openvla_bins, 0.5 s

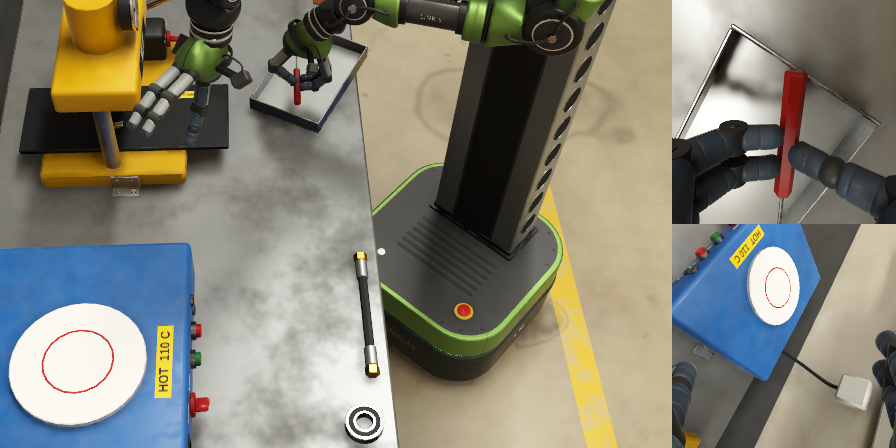R -241 -134 1345, -45 88 11, -30 -4 -95, 126, tips 0 -75 146, 12 74 147, -12 74 147. L -73 -270 1824, -18 60 78, -98 -8 -17, 3, tips 0 12 129, 12 -9 131, -12 -9 131. Camera 1383, 4 -58 -81

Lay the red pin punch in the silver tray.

128 128 128 128 128 128 255 128 128 128 128 128 128 128 128 128 127 122 133 131 136 130 0 128 128 128 128 128 128 128 128 128
